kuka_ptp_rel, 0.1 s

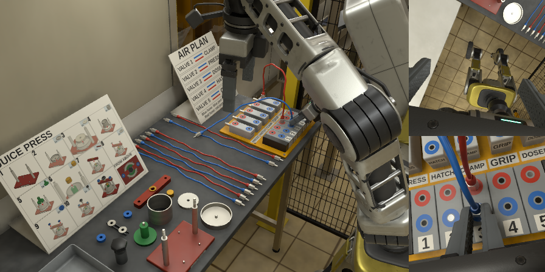R joints 96 117 -125 126 -140 36 -133, 316 -480 73, 61 -15 -78, -24 -97 0, 12. L joints 162 23 -127 68 149 -115 36, 359 184 564, 0 0 -100, 0 -100 0, 110. Torso joints 468. Base. Camera 183 828 952, 28 -75 -60, -93 -36 0

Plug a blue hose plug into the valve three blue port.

R: GRIP(0.0)
